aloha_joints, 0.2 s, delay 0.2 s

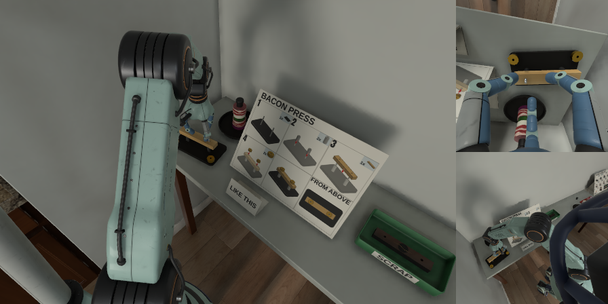R joints -20 35 88 -3 49 -28, 513 195 121, 2 1 -100, 64 77 2, 52, tips 0 -34 147, 29 17 147, -30 17 147. Torso joints 283. Base. Camera -71 -189 811, 59 29 -76, 43 -90 -1
[-0.355, 0.605, 1.539, -0.054, 0.860, -0.490, 0.37, 0.000, -0.034, 0.147, 0.029, 0.017, 0.147, -0.030, 0.017, 0.147, 0.283, 0.000, 0.000, 0.000]

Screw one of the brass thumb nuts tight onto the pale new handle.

[-0.310, 0.550, 1.670, -0.047, 0.792, -1.464, 0.37, 0.000, -0.035, 0.146, 0.029, 0.017, 0.147, -0.029, 0.017, 0.147, 0.283, 0.000, 0.000, 0.000]
